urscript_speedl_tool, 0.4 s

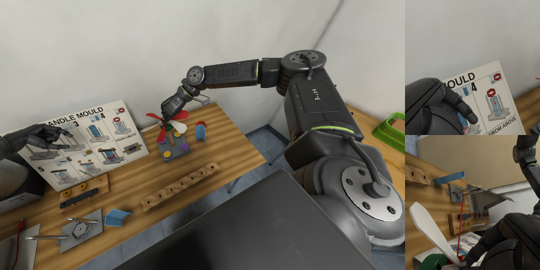R -140 413 388, -48 85 21, -54 -9 -84, 0, tips 13 34 105, 14 47 106, 6 37 55, -9 35 49, -18 35 44. L -437 362 242, 53 82 21, 26 7 -96, 16, tips 13 -19 105, 13 -60 106, 5 -36 62, -9 -33 56, -18 -33 50. Base. Head -27 54. Camera 655, 0 81 59, 100 0 0

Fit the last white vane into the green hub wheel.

speedl(in_tool([0.010, 0.002, 0.007, 0.00, 0.00, 0.00]), a=5) # right
rq_move(255) # right
set_thumb([0.000, 0.000, 0.000]) # right
set_index([0.000, 0.000, 0.000]) # right
set_middle([0.000, 0.000, 0.000]) # right
set_ring([0.000, 0.000, 0.000]) # right
set_little([0.000, 0.000, 0.000]) # right
speedl(in_tool([0.000, 0.000, 0.000, 0.00, 0.00, 0.00]), a=5) # left
rq_move(204) # left
set_thumb([0.000, 0.000, 0.000]) # left
set_index([0.000, 0.000, 0.000]) # left
set_middle([0.000, 0.000, 0.000]) # left
set_ring([0.000, 0.000, 0.000]) # left
set_little([0.000, 0.000, 0.000]) # left
set_base([0.000, 0.000, 0.000])
set_head([0.00, 0.00])
